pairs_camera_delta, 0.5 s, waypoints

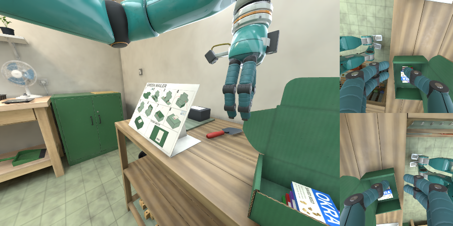R 374 53 12, -12 95 27, -72 11 -69, 27, tips 0 -23 146, 12 22 146, -12 21 146. L 147 -6 237, 0 99 16, 71 -11 70, 28, tips 0 23 146, 12 -22 146, -12 -22 147. Base. Head 46 16. Camera 280, 0 -96 -27

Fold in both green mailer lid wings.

R: position x=+0 y=+0 z=+1 grip=+1 thumb thumb_x=+0 thumb_y=+0 thumb_z=+0 index index_x=+0 index_y=+0 index_z=+0 middle middle_x=+0 middle_y=+1 middle_z=+0 | L: position x=+0 y=+0 z=+1 rotation rx=+0.0 ry=+0.0 rz=+0.1 grip=+1 thumb thumb_x=+0 thumb_y=+0 thumb_z=-1 index index_x=+0 index_y=+0 index_z=+0 middle middle_x=+0 middle_y=+0 middle_z=+0 | base forward=+8 left=-38 turn_left=+4.7 | head pan=-0.1 tilt=+0.0
